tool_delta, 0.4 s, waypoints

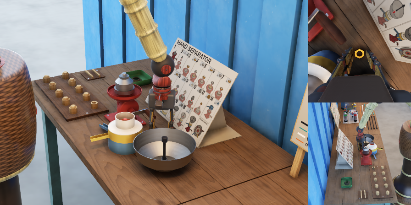R 34 945 1622, 0 100 0, 99 0 -10, 46. Camera 956, 0 45 89, 100 -1 0

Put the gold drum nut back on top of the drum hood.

R500500501500500500475
